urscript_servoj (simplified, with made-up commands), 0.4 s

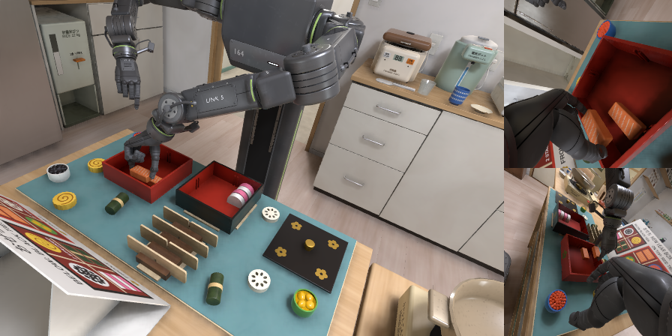R joints 109 95 -129 135 85 -41 -17, 351 -267 872, 0 0 -100, 60 80 0, 35, tips 13 7 104, 13 73 105, 5 37 62, -8 34 56, -18 33 50. L joints 88 10 -117 88 68 -31 -3, 511 -80 799, 34 14 -93, -3 99 14, 36, tips 13 -6 105, 12 -72 105, 5 -37 58, -8 -34 52, -18 -34 47. Torso joints 681. Base. Camera 927 381 1281, -75 -31 -59, -48 86 17
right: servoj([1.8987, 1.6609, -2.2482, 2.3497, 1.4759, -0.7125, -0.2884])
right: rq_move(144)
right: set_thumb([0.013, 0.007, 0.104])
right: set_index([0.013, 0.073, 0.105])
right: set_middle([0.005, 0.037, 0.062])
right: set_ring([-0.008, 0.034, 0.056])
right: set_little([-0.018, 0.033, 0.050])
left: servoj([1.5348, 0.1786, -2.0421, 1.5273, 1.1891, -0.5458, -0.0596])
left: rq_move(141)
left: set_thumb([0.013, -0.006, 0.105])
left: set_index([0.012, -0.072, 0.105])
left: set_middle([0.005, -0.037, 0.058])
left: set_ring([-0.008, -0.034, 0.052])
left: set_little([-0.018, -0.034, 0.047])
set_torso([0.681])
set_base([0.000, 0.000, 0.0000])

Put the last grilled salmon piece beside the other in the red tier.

right: rq_move(143)
right: set_thumb([0.013, 0.007, 0.105])
right: set_middle([0.005, 0.037, 0.061])
right: set_ring([-0.008, 0.034, 0.055])
left: servoj([1.4735, 0.1641, -2.0576, 1.4635, 1.1803, -0.5017, -0.0987])
left: rq_move(187)
left: set_thumb([0.013, -0.009, 0.105])
left: set_index([0.012, -0.070, 0.106])
left: set_middle([0.005, -0.037, 0.059])
left: set_ring([-0.008, -0.035, 0.052])
set_base([0.000, 0.000, 0.0002])
